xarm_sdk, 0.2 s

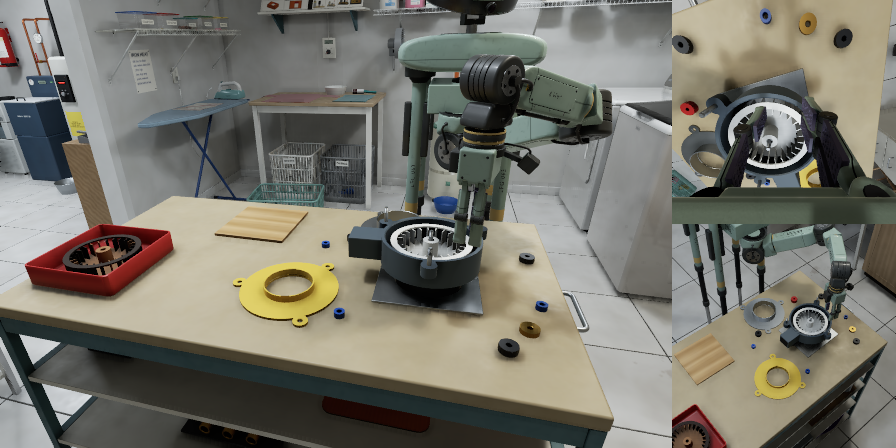R 744 20 148, 0 -1 -100, 97 -25 0, 45. Base. Camera 1412 -30 456, -87 -26 -42, -27 96 -3
arm.set_servo_cartesian([743.8, 20.0, 148.3, 180.0, 0.3, 75.4])
arm.set_gripper_position(316)
base.move(0.0, 0.0, 0.0)

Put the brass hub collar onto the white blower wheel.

arm.set_servo_cartesian([771.7, 61.4, 142.3, 179.8, 0.0, 75.4])
